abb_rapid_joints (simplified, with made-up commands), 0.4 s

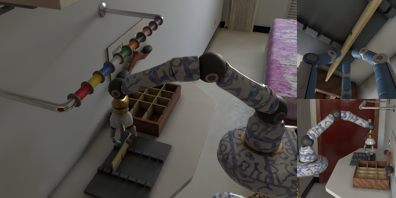R joints -21 46 -23 73 19 64 9, 622 69 89, 0 0 -100, 97 -23 0, 25, tips 0 -20 146, 18 11 146, -17 10 147. Torso joints 530. Base. Camera 414 858 873, 10 -81 -58, -99 -12 -1
MoveAbsJ [-20.7,46.3,-23.5,72.8,18.5,64.4,9.2], v10, fine, tool0;
g_MoveTo 24.9;
Set_thumb [0.0,-20.5,146.2];
Set_index [18.0,10.6,146.2];
Set_middle [-17.4,9.9,146.6];
Set_torso [529.7];
Set_base [0.0,0.0,0.0];

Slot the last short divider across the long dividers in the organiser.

MoveAbsJ [-20.1,47.8,-22.6,74.4,19.3,61.2,8.4], v60, fine, tool0;
g_MoveTo 13.9;
Set_thumb [0.0,-14.5,146.1];
Set_index [13.6,7.7,146.2];
Set_middle [-12.4,7.2,146.6];
Set_base [-0.2,0.2,0.0];
